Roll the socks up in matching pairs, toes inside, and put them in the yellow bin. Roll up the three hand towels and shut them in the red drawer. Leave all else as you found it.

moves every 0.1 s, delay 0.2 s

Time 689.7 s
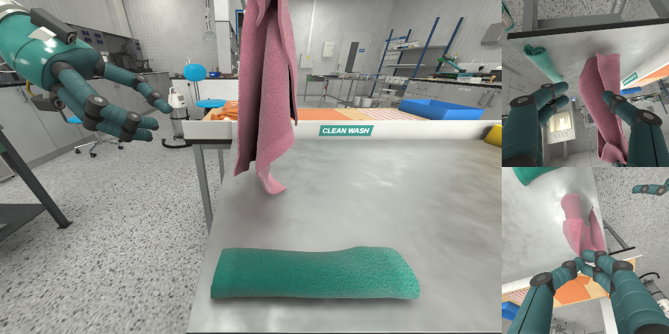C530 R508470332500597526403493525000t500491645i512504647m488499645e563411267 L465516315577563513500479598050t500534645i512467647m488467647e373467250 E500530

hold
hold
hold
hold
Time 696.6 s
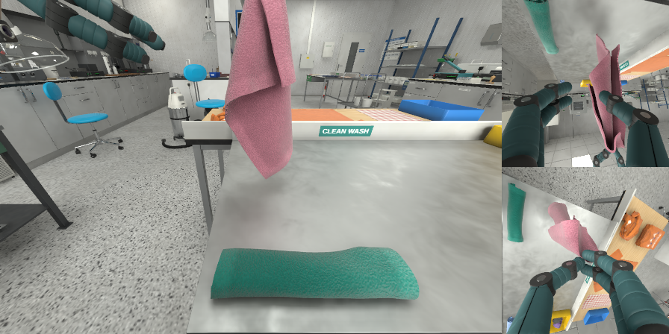C530 R508453336500594534465468588000t500491645i512504647m488499645e557404260 L471493310582554521482489598040t500529645i512472646m488472646e370462245 E500530

R500501501500518506500 L504494496497495498500
R500498500500517506500 L504492496498495498500
R500500500500517506500 L503495496498495499500
R500500501500517506500e502502501 L504495496497495499500
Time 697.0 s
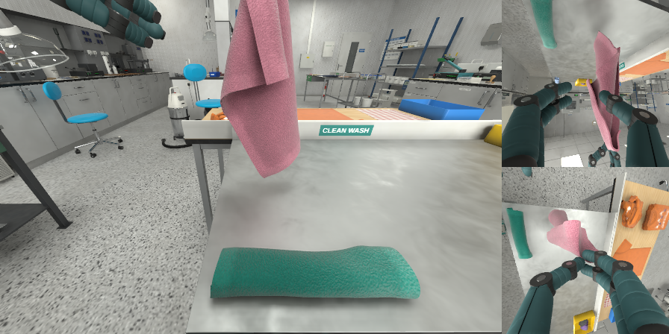C530 R508452336500594534493466594000t500491645i512504647m488499645e557404260 L473490308581553526473494596040t500529646i512472646m488472646e370458243 E500530

R500500501500517506500 L504495496497494499500
R501500501500514505500 L503495497497495499500
R500499500500510504500 L502496498498497499500
hold
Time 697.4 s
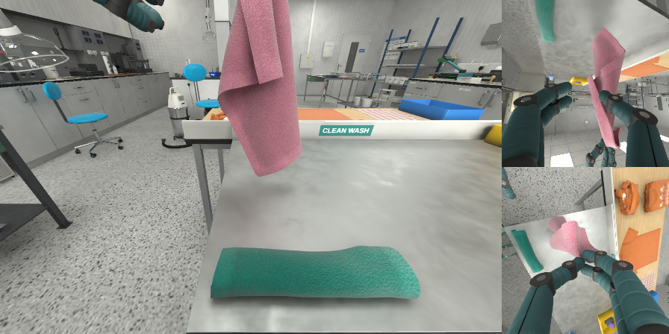C530 R508452336500594534520467592000t500491645i512504647m488499645e557404261 L474488307579553530465498594039t500529646i512472646m488472646e369455242 E500530

hold
hold
hold
hold
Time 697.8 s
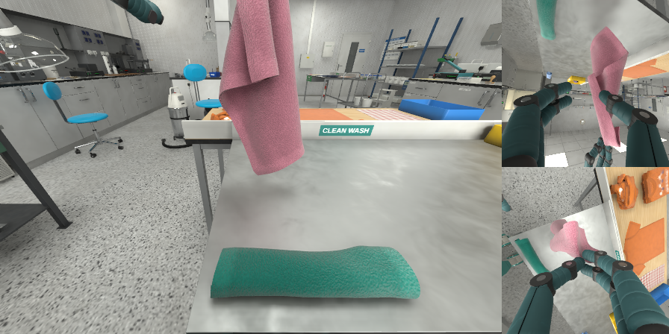C530 R508452336500594534529468590000t500491645i512504647m488499645e557404261 L475487306579553531463500593039t500529646i512472646m488472646e370454242 E500530

hold
hold
hold
hold
